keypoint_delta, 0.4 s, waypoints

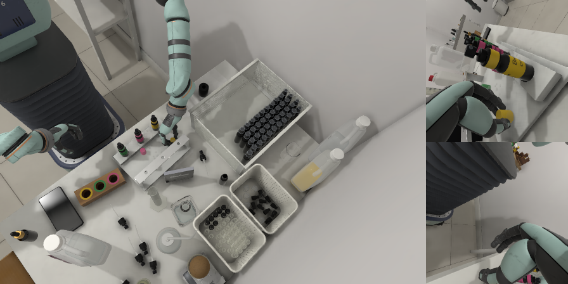R -359 837 326, 29 95 -12, 19 6 98, 38, tips 13 14 105, 20 64 106, 5 65 105. L -57 897 379, 26 94 -22, 64 0 76, 12, tips 13 -28 104, 20 -52 105, 6 -52 105. Base. Camera 928, 9 92 38, 100 -9 0

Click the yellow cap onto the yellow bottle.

R500500500499500496501500505t500500500i500500500m500500500 L485438514489500487503500507t501492498i499504499m499505498 B500500500
